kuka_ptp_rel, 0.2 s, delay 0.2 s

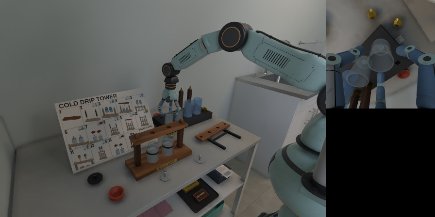R joints -13 57 64 -1 54 -2, 621 148 116, 0 0 -100, 96 27 0, 68, tips 0 -42 147, 36 21 147, -36 21 146. Torso joints 308. Base. Camera -106 705 568, 74 -52 -42, -57 -82 3

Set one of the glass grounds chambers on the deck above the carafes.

PTP_REL {A1 0.00, A2 0.06, A3 -0.12, A4 0.01, A5 0.09, A6 -0.52}
GRIP(65.6)
SET_thumb({thumb_x 0.0, thumb_y 2.7, thumb_z 0.5})
SET_index({index_x -2.8, index_y -1.1, index_z -0.1})
SET_middle({middle_x 2.6, middle_y -1.5, middle_z -0.1})
